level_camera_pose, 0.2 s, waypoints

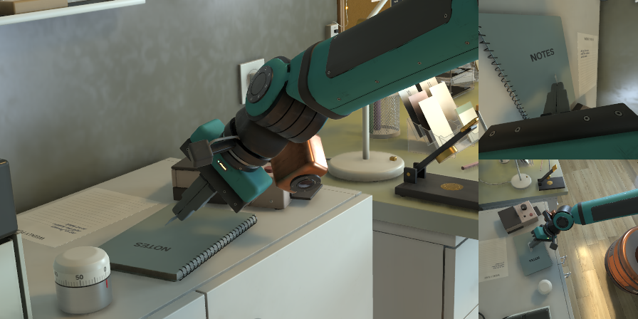R -91 359 1003, -63 70 34, -62 -71 33, 0. Camera 404, -1 28 96, 100 5 0
R477590501437570534438429533000

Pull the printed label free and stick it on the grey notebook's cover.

R477590501437570533438428532000
